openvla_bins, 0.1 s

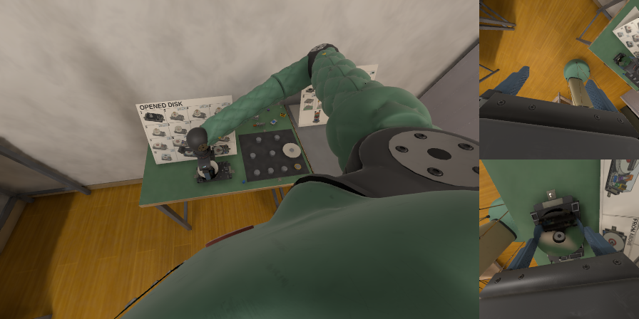R -149 37 802, -1 53 85, -15 -84 52, 94. L -678 -7 151, 0 53 85, 85 -44 28, 110. Base. Head -32 58. Camera 770, 1 -53 -85

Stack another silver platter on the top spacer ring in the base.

128 129 130 128 128 128 194 128 128 128 128 128 128 255 128 128 128 128 128
